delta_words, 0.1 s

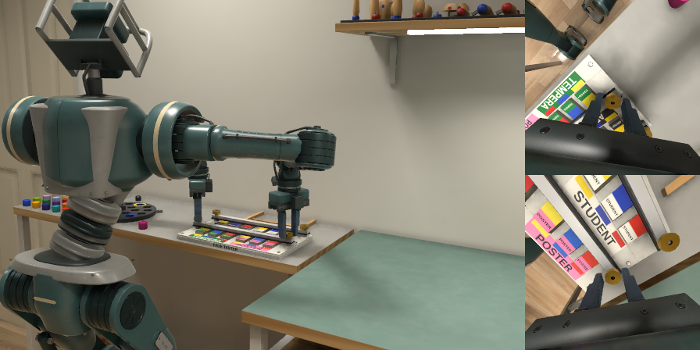R 76 461 1504, 0 100 0, 79 0 61, 33. L -195 459 1666, 0 100 0, -10 0 100, 33. Base. Camera 514, 0 19 98, 100 -1 0

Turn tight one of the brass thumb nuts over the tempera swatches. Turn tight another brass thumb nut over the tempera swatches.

R right 0 ccw 28 open 6 L down 1 ccw 29 open 6 B500500500
